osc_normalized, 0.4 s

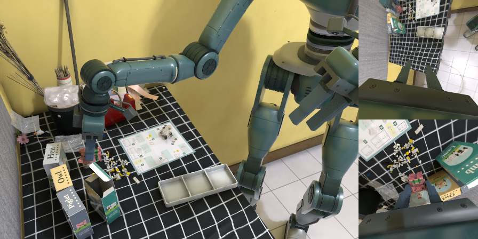R 501 -523 103, 21 -17 -96, 83 55 8, 39. L 482 -53 332, 18 -49 -85, -54 68 -50, 38. Camera 936 -106 665, -72 -28 -64, -37 93 0

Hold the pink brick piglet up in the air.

[0.000, 0.469, 0.385, -0.055, -0.607, 0.190, 0.47, 0.142, -0.109, -0.148, -0.389, 0.153, 0.270, 0.32]
